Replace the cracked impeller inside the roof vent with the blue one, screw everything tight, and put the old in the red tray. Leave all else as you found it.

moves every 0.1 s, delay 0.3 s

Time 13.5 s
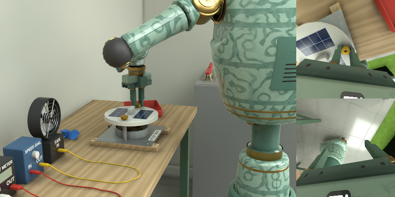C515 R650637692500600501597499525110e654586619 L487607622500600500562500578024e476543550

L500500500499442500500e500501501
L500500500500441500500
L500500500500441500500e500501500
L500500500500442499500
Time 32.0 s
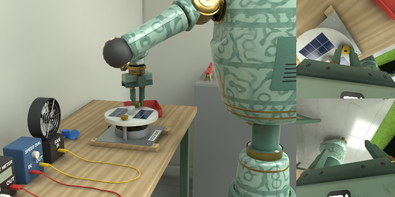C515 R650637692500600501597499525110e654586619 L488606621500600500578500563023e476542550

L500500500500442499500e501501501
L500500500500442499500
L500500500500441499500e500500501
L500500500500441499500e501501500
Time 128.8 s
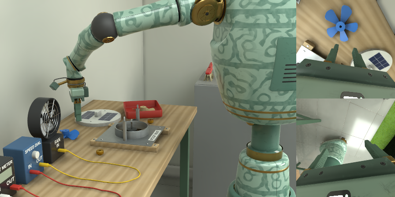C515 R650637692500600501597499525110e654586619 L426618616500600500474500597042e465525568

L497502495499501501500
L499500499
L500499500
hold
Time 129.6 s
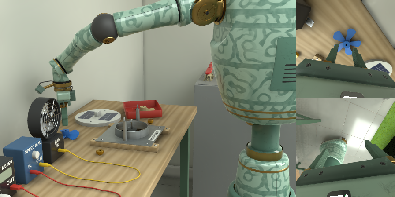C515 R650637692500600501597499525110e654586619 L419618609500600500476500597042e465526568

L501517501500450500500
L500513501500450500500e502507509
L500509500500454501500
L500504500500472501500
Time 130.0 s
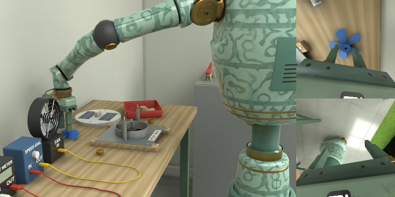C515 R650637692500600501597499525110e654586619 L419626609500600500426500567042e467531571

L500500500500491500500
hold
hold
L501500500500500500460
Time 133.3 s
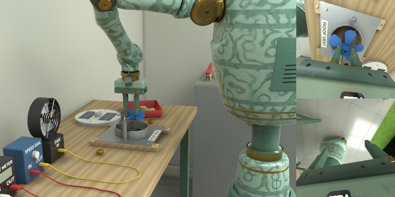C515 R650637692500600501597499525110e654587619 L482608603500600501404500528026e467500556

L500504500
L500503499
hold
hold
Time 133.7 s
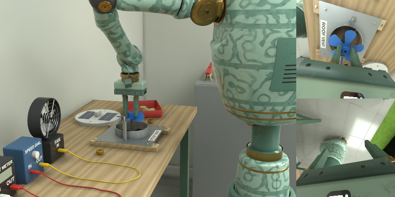C515 R650637692500600501597499525110e654587619 L482610603500600500404500528026e466501557

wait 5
L499502499500510500500
L499505499500521500500
L499505500500535500500
L500503500500547501500
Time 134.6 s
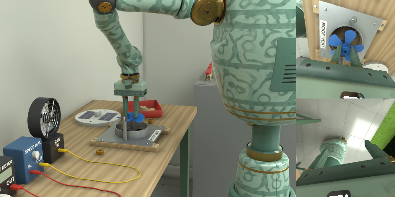C515 R650637692500600501597499525110e654587619 L482610602500600500404500528026e466502557

L500501500501551501500
L500501499501552500500
L500501500500553500500
L499501500500553500500e500503498
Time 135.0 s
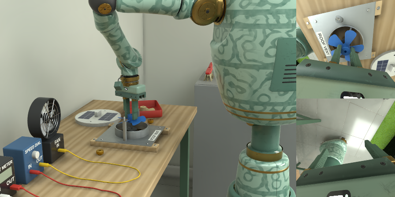C515 R650637692500600501597499525110e654587619 L482612602500600500437500577026e466503558

L499502500500553500500
L499502500500553500500
L499501501500552501500
L499500501500552501500
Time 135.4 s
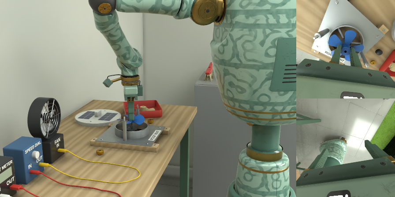C515 R650638692500600501597499525110e654587619 L482612603500600500502500600026e466503557

L500500500501553500500
L500500500501549500500
L500500500500530500500
L500500500500510500500
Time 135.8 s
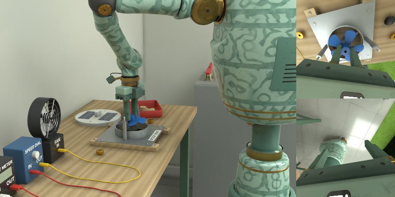C515 R650638692500600501597499525110e654586619 L482613603500600499573501568026e466504558

hold
hold
L500505499500500500500
L500510499
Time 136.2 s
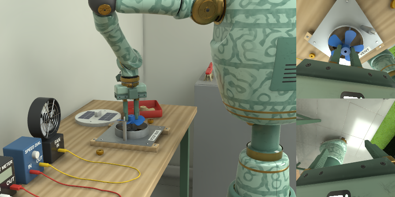C515 R650637692500600501597499525110e654586619 L482613603500600500596500528026e466504558

L500512500
L500510500
L500507499
L499505499
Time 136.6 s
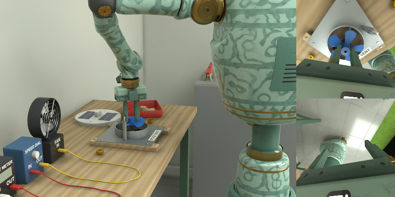C515 R650637692500600501597499525110e654586619 L482616603500600500596500528026e465507559

L499503500
hold
hold
L499500500500500500516
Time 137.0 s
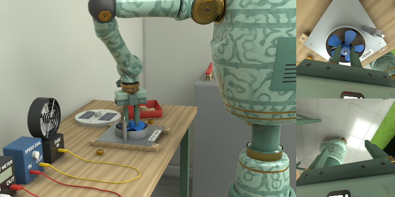C515 R650637692500600501597499525110e654586619 L482619603500600500596500528026e465509559

hold
hold
L499501499
L499494499
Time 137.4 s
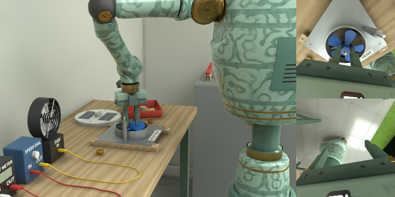C515 R651638692500600501597500525110e654586619 L482619603500600500596500528042e465509559

L499482499
L501471503500490500500
L501464509500471500500
L501465519500456500500
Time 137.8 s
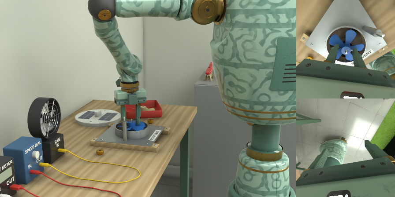C515 R650637692500600501597499525110e654586619 L481617603500600500596500528042e465508559

L501470531500449500500
L502476540499446500500
L502483545499445500500
L502488547500445500500
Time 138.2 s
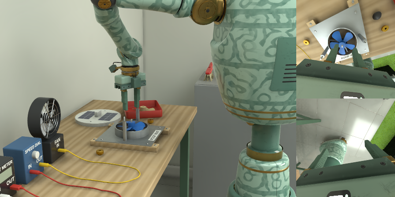C515 R650637692500600501597499525110e654586619 L482602609500600500572500569042e466499557

L502490547500445500500
L502497543500445500500e501544527
L501507535500445500500
L501520526500445501500
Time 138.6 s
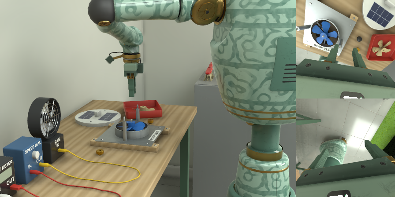C515 R650637692500600501597499525110e654586619 L483595629500600500497500600042e465511562

L501535517500444501500
L501543510500444501500
L500544504500445500500
L500539501500448500500
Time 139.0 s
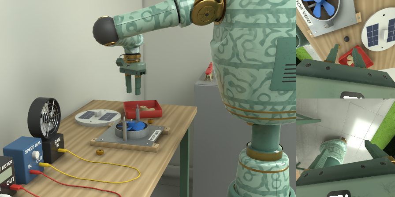C515 R650637692500600501597499525110e654586619 L483601643500600500423500564042e466528573

L500529499500453501500
L500518499501466501500
L500507499501485501500
L500501499500497500500
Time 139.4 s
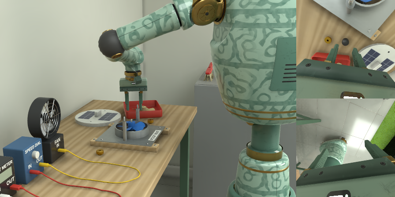C515 R650637692500600501597499525110e654586619 L483620645500600499402500480042e470541578

hold
hold
L501509500
L501519500
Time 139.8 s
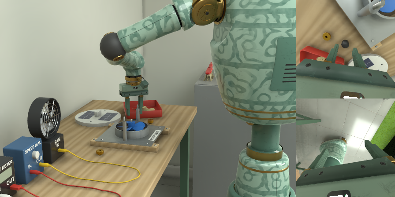C515 R650637692500600501597499525110e654586619 L483622645500600500406500467042e470542578

L500521501
L500517501
L500513499
L500509499
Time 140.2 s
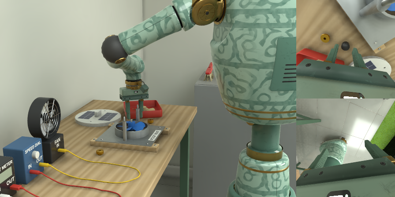C515 R650637692500600501597499525110e654586619 L483627645500600500405500468042e472544579

hold
hold
hold
L500500500500500500460
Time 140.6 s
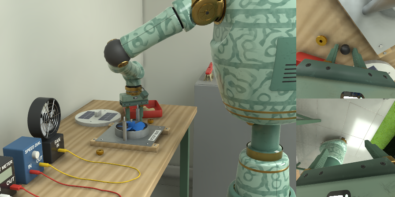C515 R650637692500600501597499525110e654586619 L483632645500600500405500468042e473548580

L500500500500500500460
L501500500500500500473
hold
L500493500
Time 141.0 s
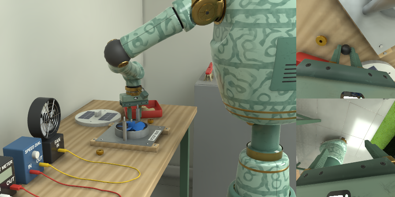C515 R650637692500600501597499525110e654586619 L483632645500600500405500468026e473548580

L500480499
L500467497500495500500
L500457494500485500500
L500453489500476500500
L499453482500469500500
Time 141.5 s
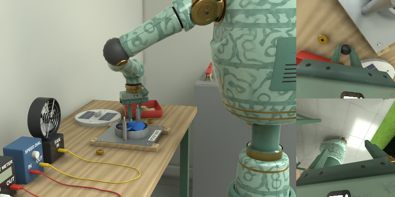C515 R650637692500600501597499525110e654586619 L483628645500600500405500468026e472545579

L499459472499465499500
L499469462499463499500
L499481454500463499500
L499492450500463499500
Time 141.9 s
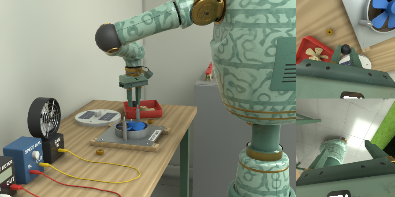C515 R650638692500600501597499525110e654586619 L483609640499600501421500439026e467532573

L499501449499463499500
L498509451499463499500
L499515459500464500500
L499520472500464500500
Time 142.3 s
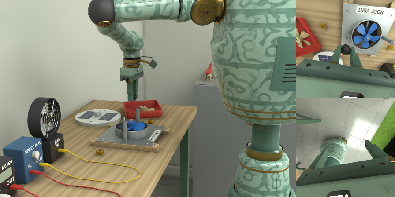C515 R650637692500600501597499525110e654586619 L483600622500600501465501406026e465509561

L499520484499467500500
L500517494499472500500
L500510499500481500500
L500504500500491500500
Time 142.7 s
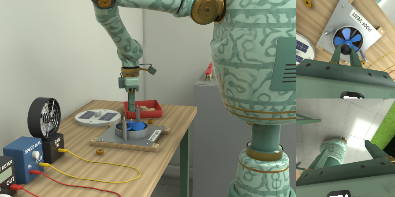C515 R650637692500600501597499525110e654586619 L482606604500600501520501402026e466498557

hold
hold
L500501500500494500500
L500502500500488500500
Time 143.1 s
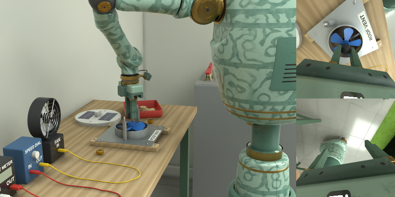C515 R650637692500600501597499525110e654586619 L482611603500600500549500413026e466502558

L501503500500491500500
L501503500
L500503499
L500503499
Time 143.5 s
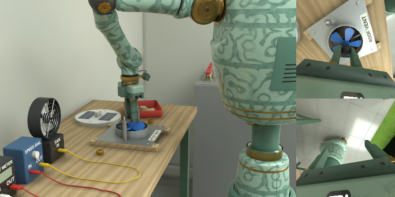C515 R650637692500600501597499525110e654586619 L482612603500600500556500417026e466502558

hold
hold
L500500500
hold
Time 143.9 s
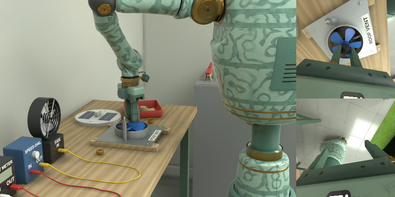C515 R650637692500600501597499525110e654586619 L482613603500600500558500419026e466504558

hold
L500501500
L500503500500504500500
L500502500501524500500
L501500500501547500500
L501500500500557500500
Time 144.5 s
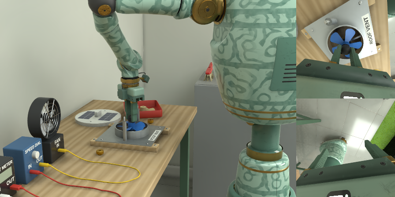C515 R650637692500600501597499525110e654586619 L482614603500600500558500418026e466504558

L501500500500558500500
L501500500501558500500
L501500500501558500500
L501500499501559500500
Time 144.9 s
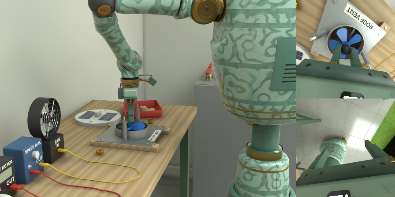C515 R650637692500600501597499525110e654586619 L482614603500600500481500402026e465504559

L501500499501559500500
L501500499501558500500
L501500499501558500500e501502498
L500500499500558500500
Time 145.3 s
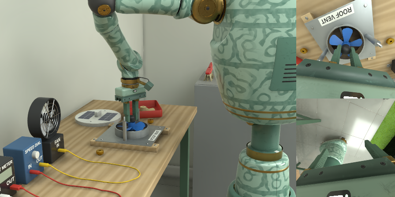C515 R650637692500600501597499525110e654586619 L482614603500600500418500443026e465504559

L500500499500558500500
L500500499500559500500
L500500499500559500500
L500500499500558500500
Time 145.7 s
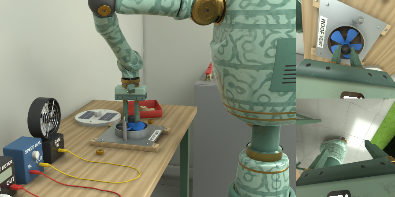C515 R650637692500600501597499525110e654587619 L482614603500600500404500528026e465505559

L500500499500558500500
L500500499500559500500
L500500499500559500500
L499500499501558500500
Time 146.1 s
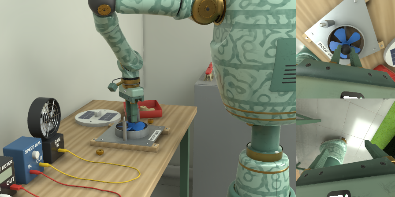C515 R650637692500600501597499525110e654587619 L482614603500600500472500596026e465504560

L499500499501558500500
L499500500500558500500
L500500500500559500500
L500500500501559500500
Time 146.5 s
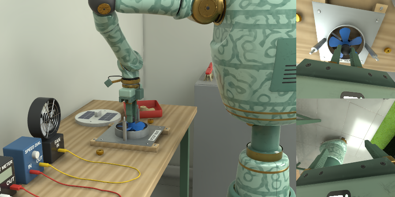C515 R650638692500600501597499525110e654587619 L482614603500600500557500582026e465503560

L500500500501558500500
L500500500501558500500e500500498
L500500500501554500500
L500500500500534500500
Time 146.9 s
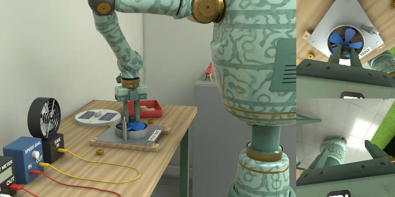C515 R650637692500600501597499525110e654587619 L482614603500600500598500518026e465503561

L500500500500512500500
hold
hold
hold
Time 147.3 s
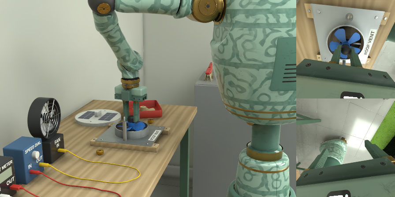C515 R650637692500600501597499525110e654586619 L482614603500600500590500457026e465503561

hold
hold
L501500501
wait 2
L501500501500475500510
L501500500500450499500
L500500500500442500500
L500500500500442500500
L500500500500442500500
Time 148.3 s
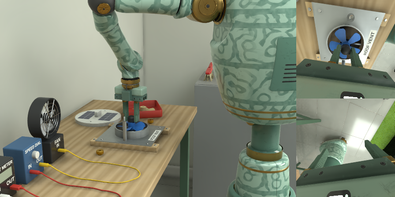C515 R650637692500600501597499525110e654586619 L482615603500600500596500471036e465504560

L500500500500441500500
L500499500500441500500
L500499500499442500500
L500500499499442500500
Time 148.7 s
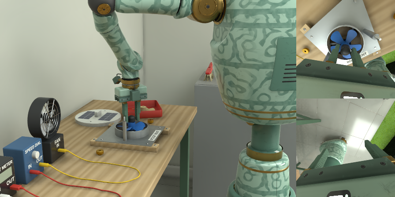C515 R650637692500600501597499525110e654586619 L482615603500600500577500564036e465504560

L501500499500442500500
L501499500500442500500
L500499500500441500500
L500500500500441500500
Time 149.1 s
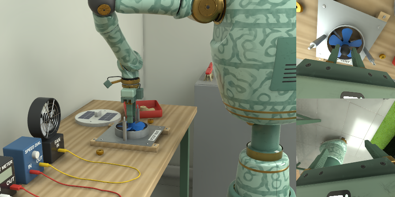C515 R650637692500600501597499525110e654586619 L482615603500600500509500600036e465504560

L500500500500442500500
L500500500500442499500
L500499499500442499500
L500499499499442500500
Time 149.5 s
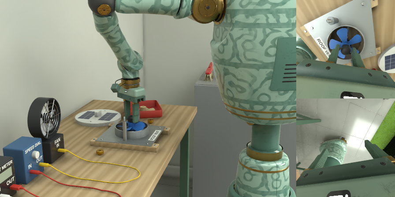C515 R650637692500600501597499525110e654586619 L482615603500600500428499570036e465504560

L501500500499442500500
L500500500500441500500
L500499500500441500500
L500499500500442500500
